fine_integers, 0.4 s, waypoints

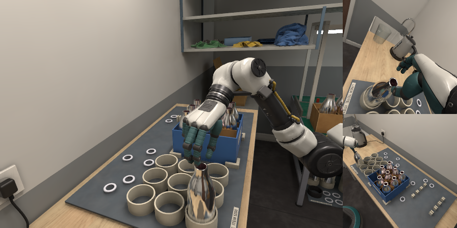R 588 -101 1132, 15 20 -97, 59 77 25, 45, tips 15 17 124, 23 77 125, 6 78 126, -10 40 66, -21 39 60. Base. Camera 607 330 1409, 11 -93 -36, -99 -9 -5
58847,-10054,113239,9770,28773,3633,4544,1525,1685,12408,2343,7695,12541,595,7763,12556,-988,3980,6580,-2146,3902,5961,0,0,0

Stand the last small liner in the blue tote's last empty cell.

58930,-10046,109789,9767,28756,3640,4557,1531,1659,12410,2341,7709,12541,592,7768,12553,-993,3991,6531,-2090,3908,5895,4,1,0
